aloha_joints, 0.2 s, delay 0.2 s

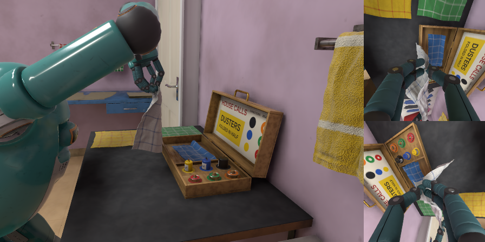R joints 141 43 -68 100 104 -101 -72, 437 25 307, 30 2 -95, -91 30 -28, 0, tips 0 -6 147, 12 4 147, -12 5 148. L joints 152 92 -94 123 -67 81 62, 440 208 280, 30 -15 -94, 95 2 30, 0, tips 0 6 147, 12 -7 148, -12 -7 148. Torso joints 388. Base. Camera 312 -822 413, 25 94 -25, 97 -25 2
[2.658, 1.602, -1.642, 2.142, -1.164, 1.414, 1.086, 0.00, 0.000, 0.006, 0.147, 0.012, -0.007, 0.148, -0.012, -0.007, 0.148, 2.463, 0.745, -1.180, 1.742, 1.809, -1.755, -1.253, 0.00, 0.000, -0.006, 0.147, 0.012, 0.004, 0.147, -0.012, 0.005, 0.148, 0.388, 0.000, 0.000, 0.000]

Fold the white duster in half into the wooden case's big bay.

[2.646, 1.549, -1.569, 2.127, -1.215, 1.545, 1.122, 0.00, 0.000, -0.004, 0.143, 0.012, 0.000, 0.144, -0.012, 0.002, 0.145, 2.456, 0.734, -1.177, 1.765, 1.766, -1.769, -1.461, 0.00, 0.000, 0.003, 0.142, 0.012, -0.002, 0.144, -0.012, -0.003, 0.144, 0.389, 0.000, 0.000, 0.000]
